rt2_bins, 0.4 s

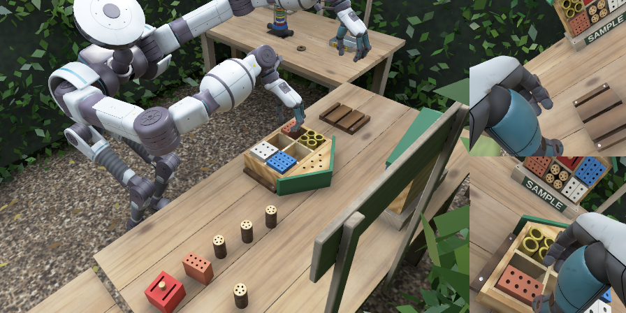R 836 110 127, 0 -1 -100, 96 -29 0, 50, tips 21 23 153, 29 94 155, 6 93 155. L 940 472 244, 1 0 -100, -95 30 -1, 51, tips 21 -23 153, 30 -94 155, 6 -94 154. Camera 1230 -882 940, -40 62 -68, 87 49 -7

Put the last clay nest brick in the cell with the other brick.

0 128 53 129 128 127 135 79 128 118 128 128 139 128 128 138 128 128 128 128 128 128 128 147 128 128 128 128 128 128 128 128 128
